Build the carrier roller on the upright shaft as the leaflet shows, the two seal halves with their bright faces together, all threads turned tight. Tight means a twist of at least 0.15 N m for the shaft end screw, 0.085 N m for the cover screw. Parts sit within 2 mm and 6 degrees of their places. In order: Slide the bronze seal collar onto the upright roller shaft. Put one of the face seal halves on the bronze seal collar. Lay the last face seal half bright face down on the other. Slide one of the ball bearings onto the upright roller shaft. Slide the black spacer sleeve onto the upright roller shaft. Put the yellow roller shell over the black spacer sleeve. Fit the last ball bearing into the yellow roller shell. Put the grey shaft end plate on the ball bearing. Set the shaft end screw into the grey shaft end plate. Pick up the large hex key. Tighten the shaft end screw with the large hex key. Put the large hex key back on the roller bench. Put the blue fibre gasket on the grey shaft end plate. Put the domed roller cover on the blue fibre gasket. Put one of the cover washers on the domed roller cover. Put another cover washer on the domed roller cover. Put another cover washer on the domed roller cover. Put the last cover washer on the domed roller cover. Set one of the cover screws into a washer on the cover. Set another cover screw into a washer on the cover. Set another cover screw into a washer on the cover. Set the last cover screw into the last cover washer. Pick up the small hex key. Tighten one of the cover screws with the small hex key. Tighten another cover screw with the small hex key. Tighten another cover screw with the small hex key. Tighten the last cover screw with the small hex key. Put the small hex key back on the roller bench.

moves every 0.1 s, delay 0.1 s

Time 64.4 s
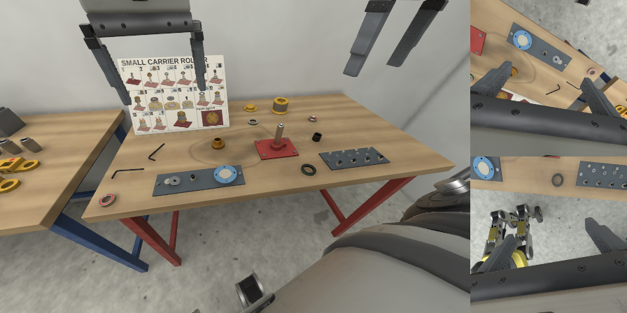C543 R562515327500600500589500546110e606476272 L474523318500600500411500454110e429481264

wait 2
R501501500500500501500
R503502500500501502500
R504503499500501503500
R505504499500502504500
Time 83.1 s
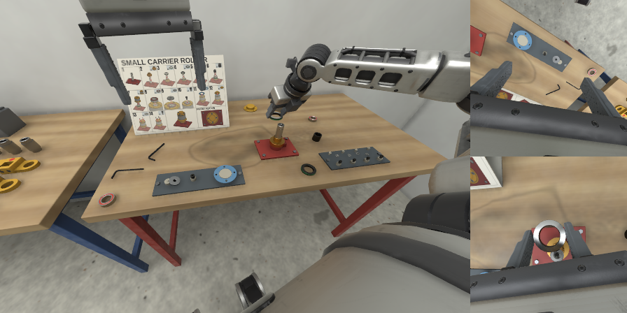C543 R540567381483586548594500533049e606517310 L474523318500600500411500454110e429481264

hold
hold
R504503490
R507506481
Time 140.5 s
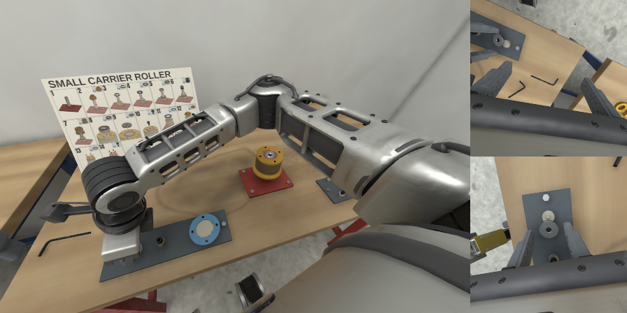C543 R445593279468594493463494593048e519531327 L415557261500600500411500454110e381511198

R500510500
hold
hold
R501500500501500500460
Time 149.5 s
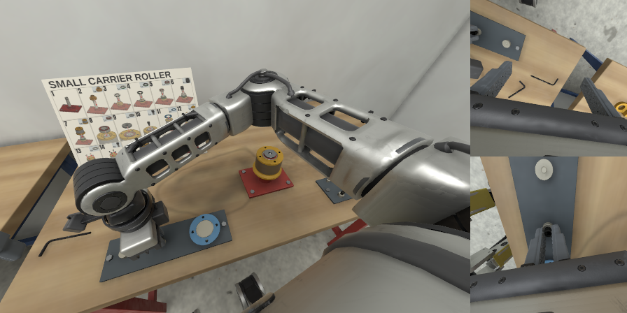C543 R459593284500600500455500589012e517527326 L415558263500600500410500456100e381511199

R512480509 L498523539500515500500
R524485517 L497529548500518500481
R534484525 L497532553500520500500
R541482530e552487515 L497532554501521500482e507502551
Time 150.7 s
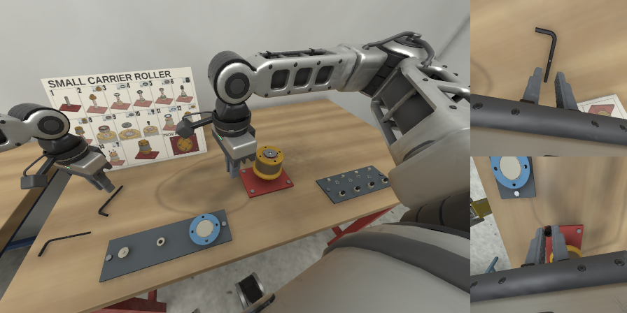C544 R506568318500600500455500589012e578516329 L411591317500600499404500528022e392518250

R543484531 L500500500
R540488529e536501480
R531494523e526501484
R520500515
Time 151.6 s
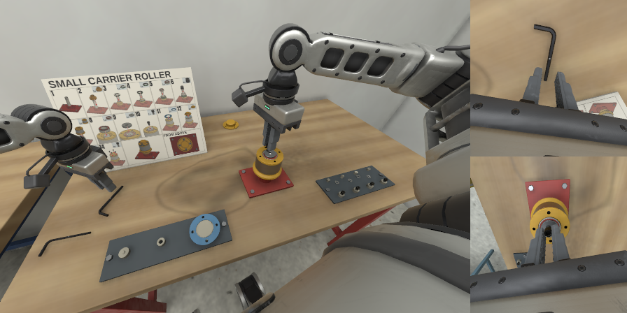C543 R525563332500600500455500589012e596518320 L411591317500600500404500528022e391519250

R504503502
R508506504
R507508503
R503508502
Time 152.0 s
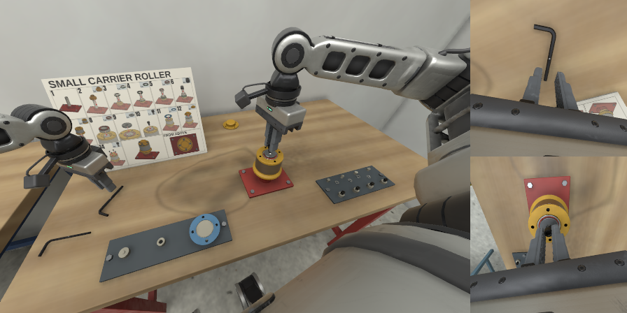C543 R528565334500600500455500589012e598519319 L411591317500600500404500528022e391519250

hold
R500501500
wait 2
R500500500
R500501500
R500502500
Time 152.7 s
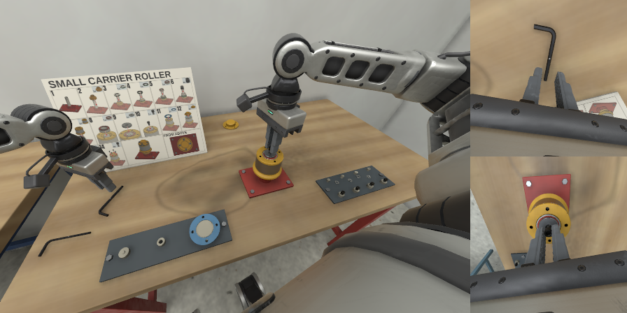C543 R528567334500600500455500589012e598520319 L411591317500600500404500528022e391519250

R500504500
R500504500
R500504500
R500504500
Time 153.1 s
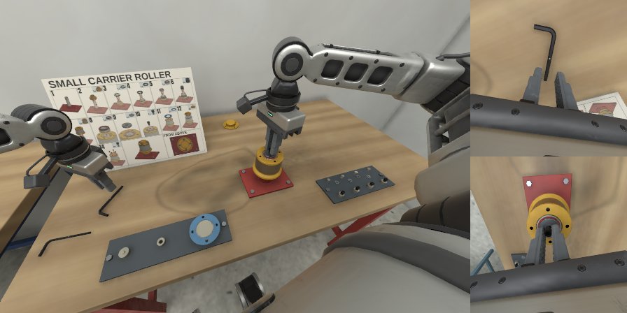C543 R528568334500600500455500589012e598520319 L411591317500600500404500528022e391519250

R500504500
R500500500
hold
hold
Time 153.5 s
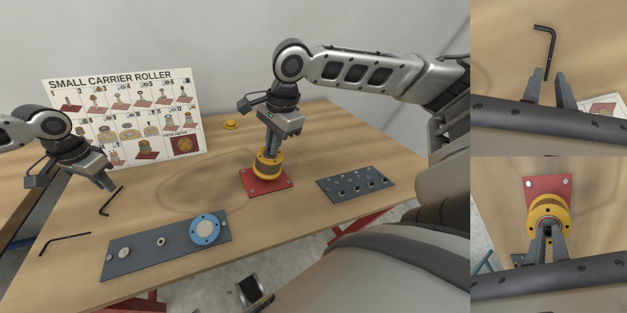C543 R528568333500600500455500589012e598520319 L411591317500600500404500528022e391519250

hold
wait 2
R500500500500500500513 L500509498500498500500
R500499500 L500519496500496500500
R500493500 L500522496
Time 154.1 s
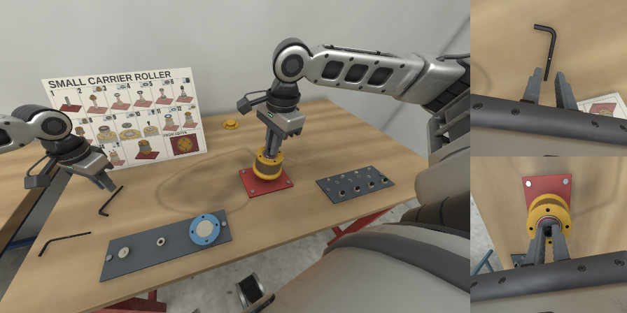C543 R528568334500600500455500589025e598520319 L411593317500600500404500527022e391520250

R501485498 L500517498500499500500
R505481486 L500510499
R510481474
R511483472
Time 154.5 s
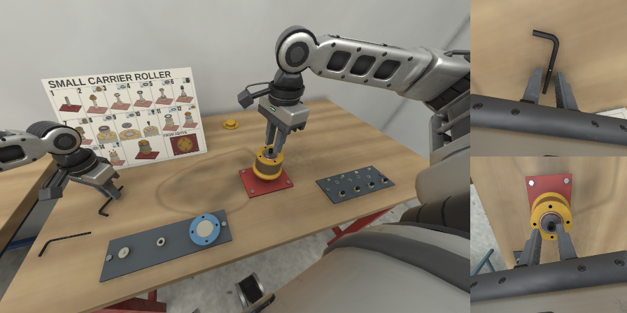C544 R529562329500600500455500589025e600519317 L411600316500600500403500525022e391523250

R508487477499500500500
R505493487
hold
R500500500 L500500500
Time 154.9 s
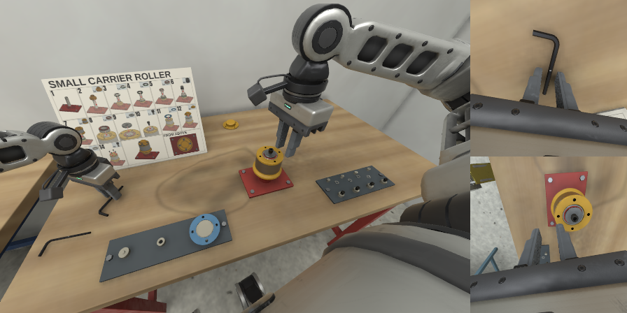C543 R533557322500600500455500589025e603518315 L411599316500600500403500525022e391523250

L500500500500499500478
hold
L500500500500500500500
hold
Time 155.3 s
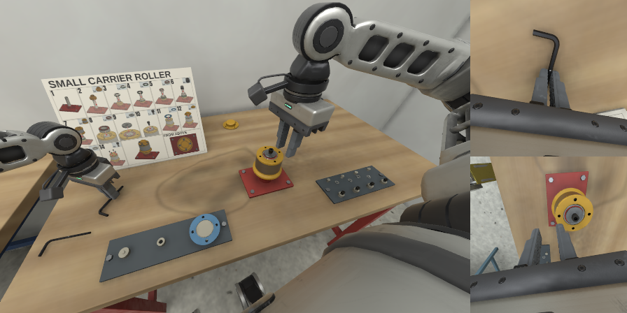C543 R532557322500600500455500589025e602518315 L411599316500600500403500524006e391523250

hold
hold
R485497500505489503500 L500488500
R468495500509477506500 L502476499500503501500
R453493499512468510500 L510473497502516505500e500481497
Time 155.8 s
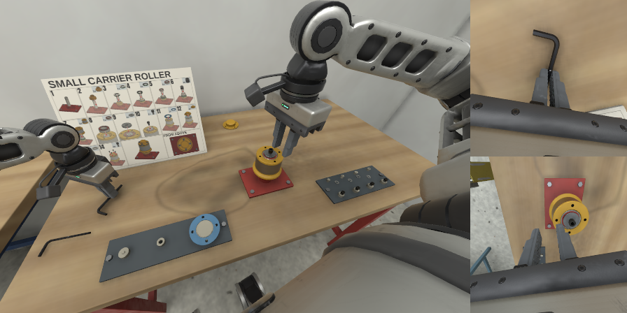C543 R526556322495600506441493580025e599517318 L412594316500600500403500526006e391521249

R444491499513462514500e478492516 L521475494504531509500e501479497
R439490497512459517500e479495514 L531473492508543512500e500478495
R437489496510458519497e481501512 L536470492511550512500e498478491
R437489494507458521497e481508512 L539469492513552511500
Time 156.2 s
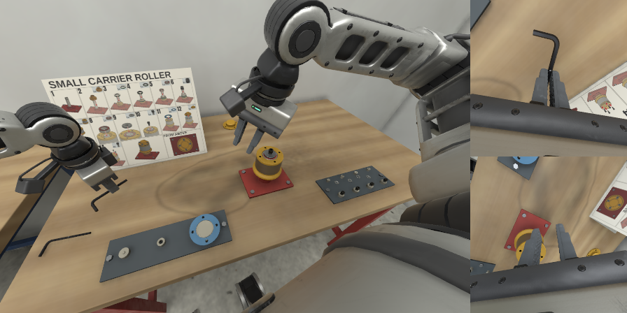C543 R501552320467594512412465532022e589515324 L424583313488598516435480574006e391511247

R438488492504458522500e481512512 L541468493515552508500
R440487491500459522500e477514513 L543468493516552504500
R443488491497461521500 L544468492516553501500
R454490492496468517500 L546467491517553498500
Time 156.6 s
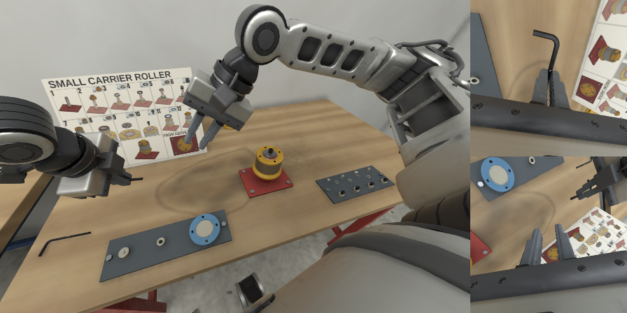C543 R475547316441579483424438480022e578521330 L442569310503590543506457590006e387507238

R468493494496477512500 L547467489516552495500
R484496497498488507500 L545469487514550492500
R495499499 L542470487512547490500
L535475489509538490500e496523501
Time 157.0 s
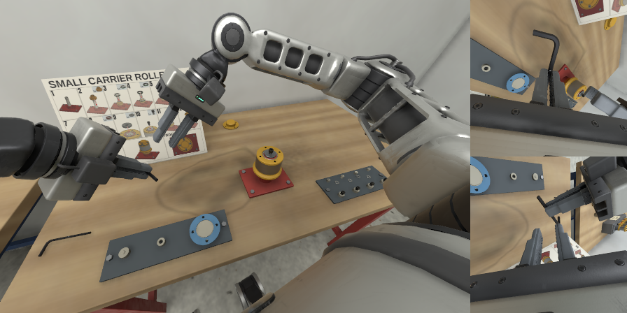C543 R467545315437571468437429467022e571525332 L461555305546577544556437553006e384512231

L526481491506529491500
L515490495503517494500
L506496498501507498500
hold
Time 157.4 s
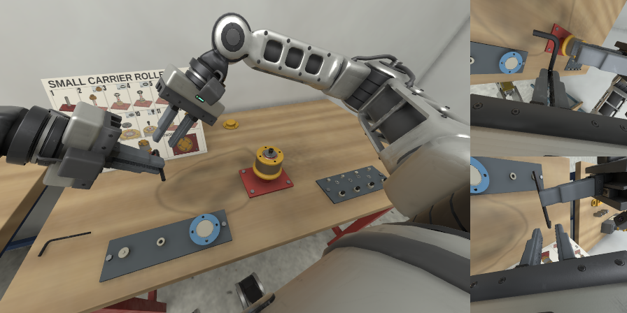C543 R467545314437571468437429467022e571525332 L469550302563571532563429532006e383517233

hold
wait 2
R493508497
R487516493
R485517492
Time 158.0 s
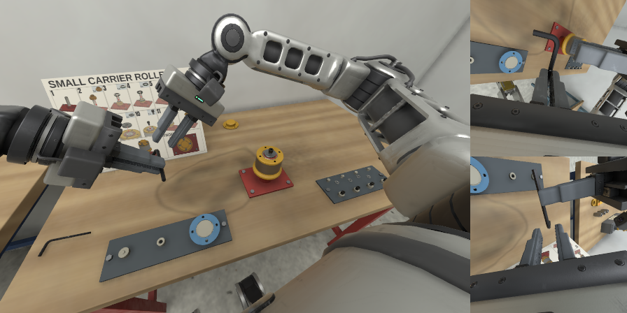C543 R465547314437571468437429467022e568527333 L469550302563571532563429532006e383517233

R488513493
R493507496
R498503499
hold
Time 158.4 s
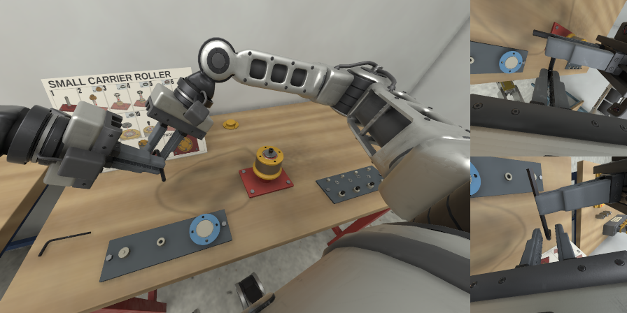C543 R461552311437571468437429467022e566528333 L469550302563571532563429532006e383517233

R500500500499500500478
hold
hold
hold
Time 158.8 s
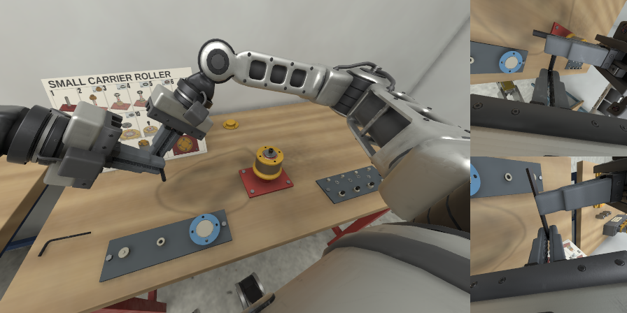C543 R461552311437571467437429468005e566528333 L469550302563571532563429532006e383517233

hold
hold
L500500500500500500516
hold
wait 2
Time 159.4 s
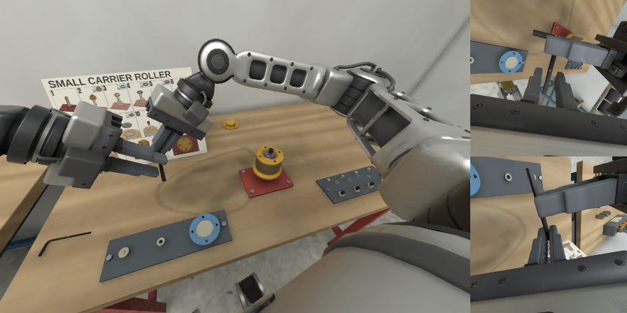C543 R461552311437571467437429468005e566528333 L469550302563571532563429532022e383517233

L496496498
L489488494
L479482489
L469482485
R508501502502500497500 L468487484e493501468
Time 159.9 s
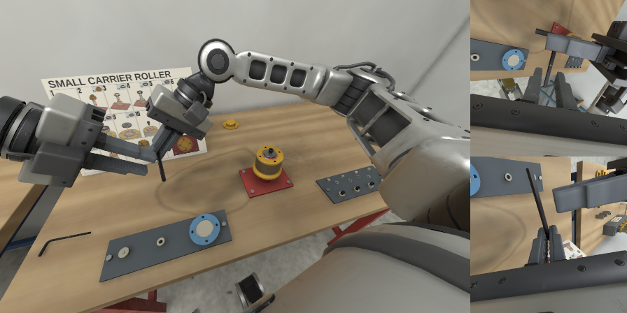C543 R461552311437571467437429468005e565528333 L462544299563571532563429532022e381517225

R522503506504500493500 L474494487e495501473
R539505510506501489500e522487493 L485499492
R554507514507501485500e530486491 L494500497
R562507516509500481500e533486489
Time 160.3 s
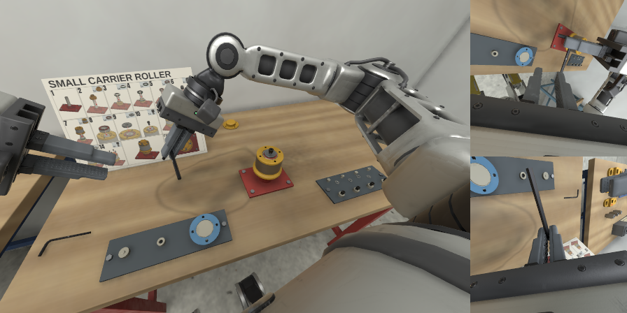C543 R473553314446580473429439464005e575524331 L453542294563571532563429532022e380518217

R566507517509500480500e531488487
R567507518509500480500e532491485
R567506518509501480500e530493484
R566506517510501480500e526496484 L500500500
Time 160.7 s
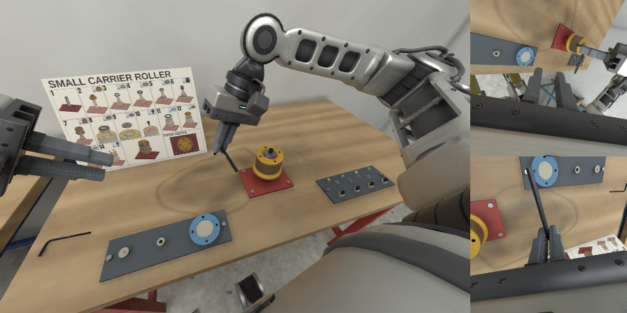C543 R500556322470594485416467458005e589520325 L453542294563571532563429532022e380518217

R565506517510500480500e525496483
R556504515508500482500e522498485
R541502511505500487500
R524502507503500492500
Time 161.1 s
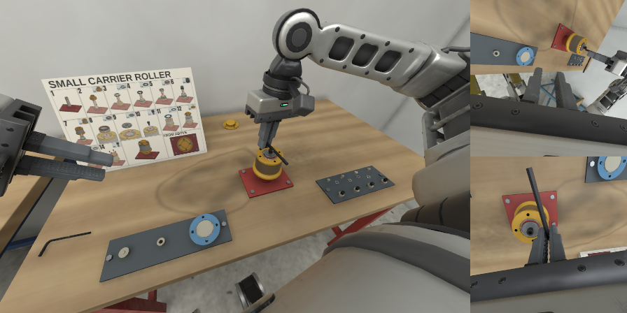C543 R525558329495600498410495456005e598519318 L453542294563571532563429532022e380518217

R510501503
hold
hold
R497503504500506500500
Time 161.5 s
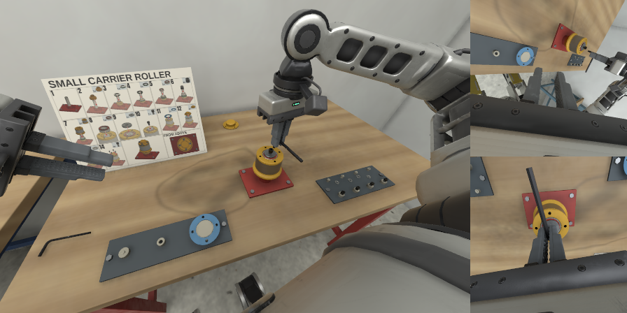C543 R530559330500600500410500456005e599519318 L453542294563571532563429532022e380518217

R496507507501512500500
R497507505500509500500
R498505502500504500500
R499503500500502500500
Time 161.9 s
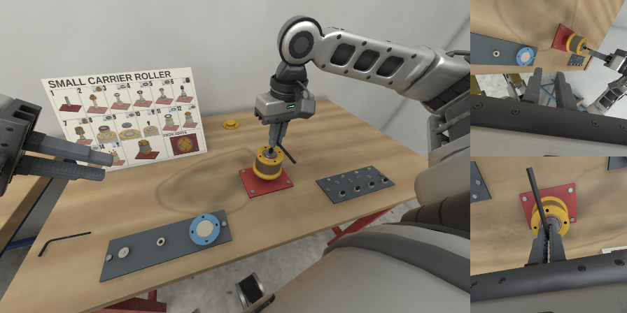C543 R529561332500600500406500467005e598520319 L453542294563571532563429532022e380518217

R500503499500504500500
R500502500500508500500
R499501500500512500500
R499503500500515500500
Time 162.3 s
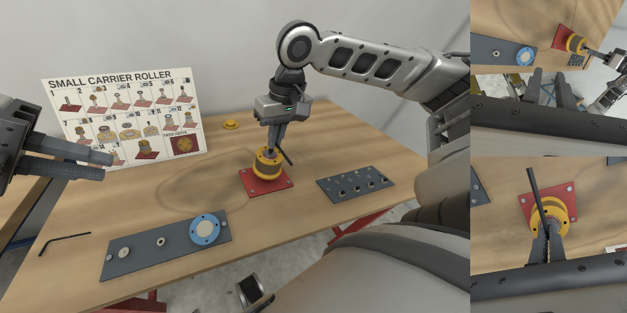C543 R528562332500600500403500475005e598520319 L453542294563571532563429532022e380518217

R499504500500515500500
R500504500500510500500
hold
hold
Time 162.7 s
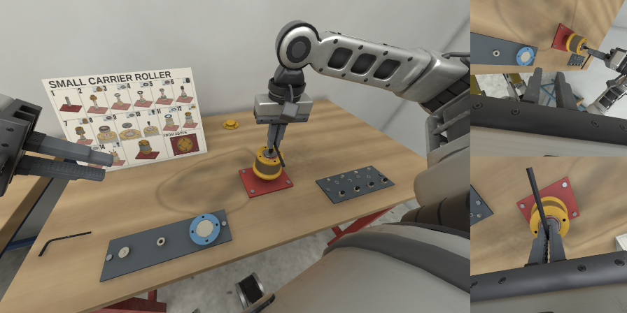C543 R528562332500600501400500492005e598520319 L453542294563571532563429532022e380518217

R500501501
R500499501
R500498500500497499500
R500497499500494500500
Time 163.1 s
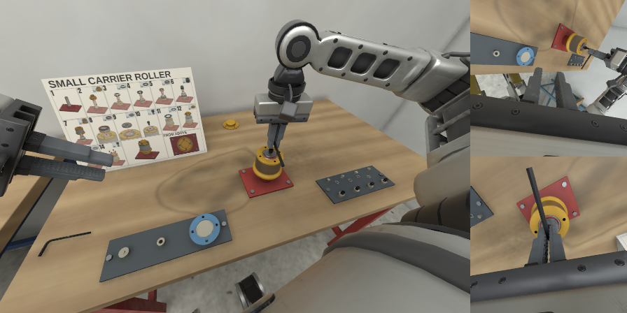C544 R528562332500600500400500492005e597520319 L453542294563571532563429532022e380518217

R500498500500490500500
R501500501500488500500
R501502500500492500500
R500503500
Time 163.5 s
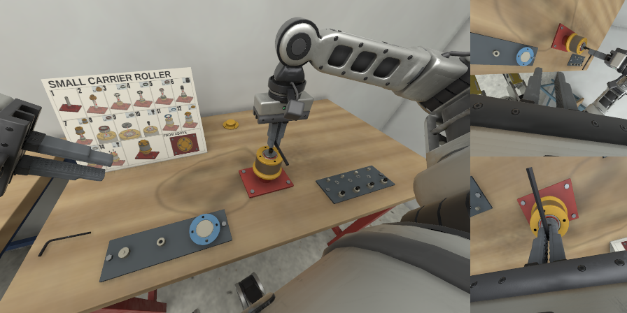C543 R528561332500600500402500478005e598520319 L453542294563571532563429532022e380518217

R500503500500501500500
R500503500500505500500
R499503500500512500500
R499504500499518500500
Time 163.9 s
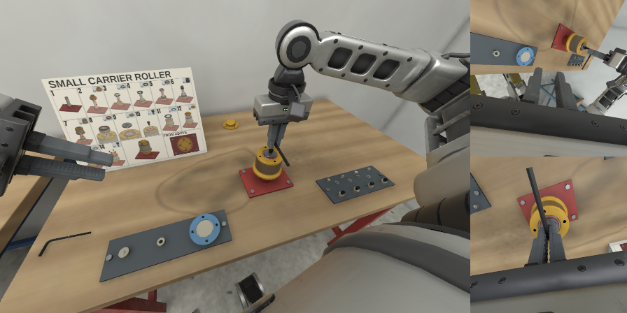C543 R528562332500600501402500482005e598521319 L453542294563571532563429532022e380518217

R499504500499514500500
hold
hold
R500501500
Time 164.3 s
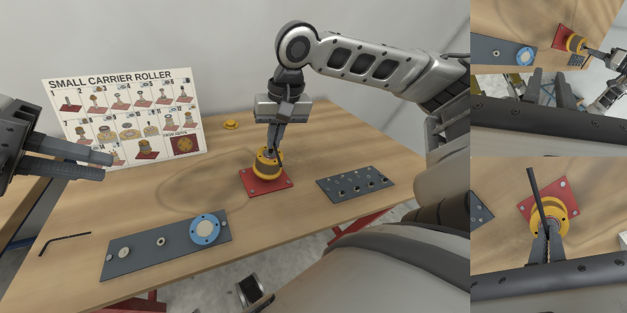C543 R528562332500600500400500497005e597521319 L453542294563571532563429532022e380518217

R500499500500501499500
R500498500500508499500
R499497500500516500500e499494500
R498499501500528500500
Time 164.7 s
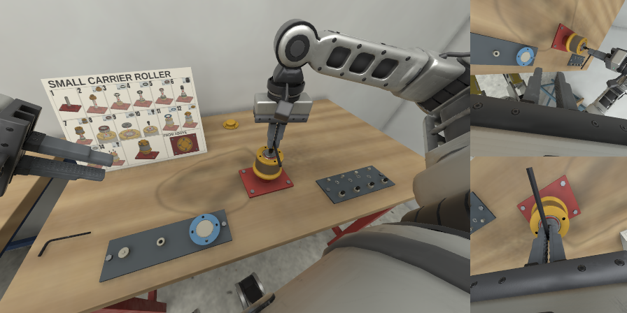C543 R528561332501600500400501505005e597520319 L453542294563571532563429532022e380518217

R498500501500535500500
R498502500500524500500
R499502500
R500503500500501500500
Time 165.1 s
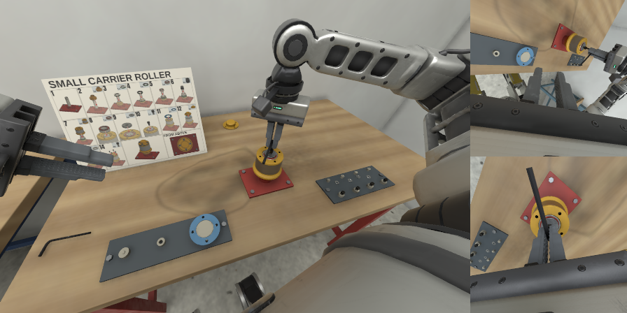C543 R527562332500600500409501541005e596520320 L453542294563571532563429532022e380518217

R500504500
hold
hold
R500501500
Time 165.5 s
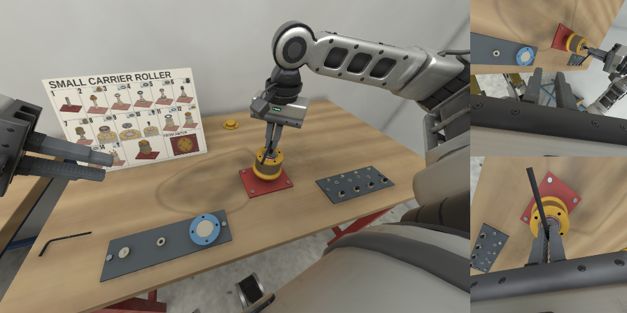C543 R527562332500600500409500542005e597520320 L453542294563571532563429532022e380518217

R500499500
R501498500500496500500
R501497500500491500500
R501499499500485500500
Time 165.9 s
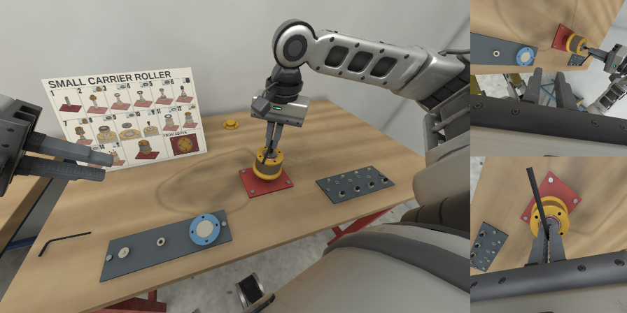C543 R527561332500600500407500536005e597520320 L453542294563571532563429532022e380518217

R501501499500481500500
R501502500500487500500
R501502500
R500503500
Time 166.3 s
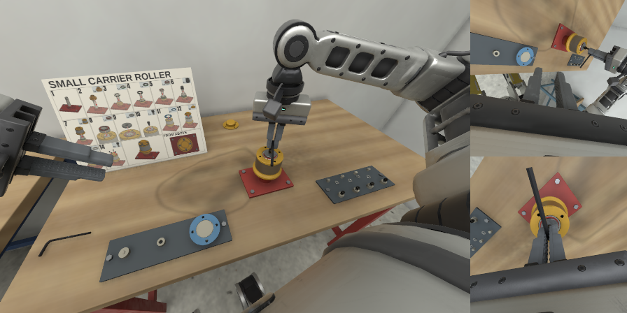C543 R527562332500600500402500519005e597520319 L453542294563571532563429532022e380518217

R500504500500500500500
hold
hold
R500501500
R500499500499501500500
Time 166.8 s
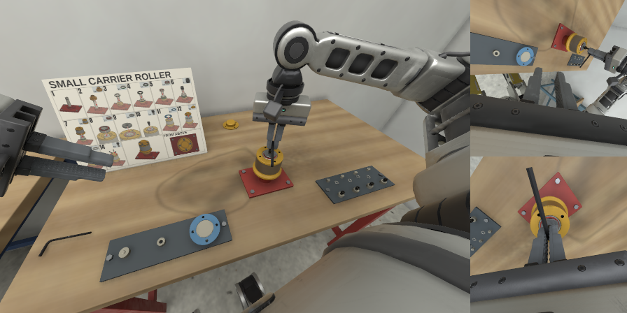C543 R527562332501600500402500518005e597520320 L453542294563571532563429532022e380518217

R499498501499508500500
R499497501500517500500
R498498501501530500500
R498500501500537500500e500496500
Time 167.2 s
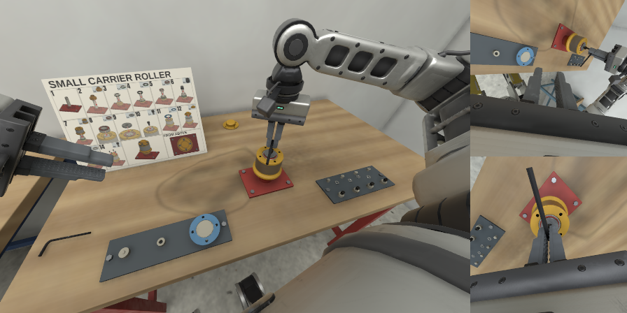C543 R527561332500600500410500543005e596520320 L453542294563571532563429532022e380518217

R498502500500526500500
R499503500500510500500
R500504500
R500504500
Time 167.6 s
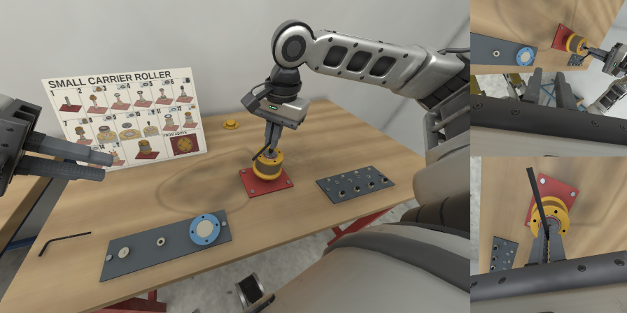C543 R526562332500600500422500563005e596519320 L453542294563571532563429532022e380518217

R500504500
hold
hold
R499503501500523500500
R498502503500547500500
